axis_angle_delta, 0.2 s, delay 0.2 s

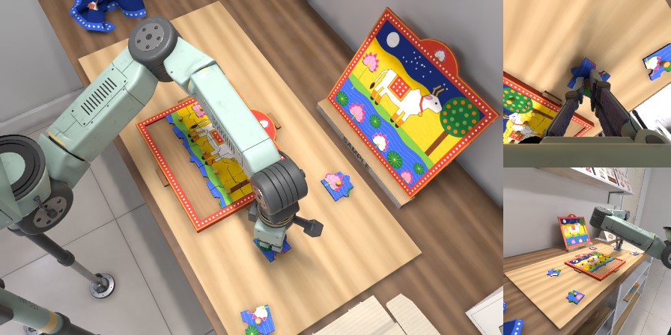R 594 -266 897, 0 0 -100, -77 -64 0, 9. Base. Camera 406 -505 1764, 24 41 -88, 87 -50 0

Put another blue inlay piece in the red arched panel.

position: -2.3 11.9 0.3; rotation: 0.02 0.12 -0.99 1.9; gripper: 0.0
base: 0.0 0.0 0.0
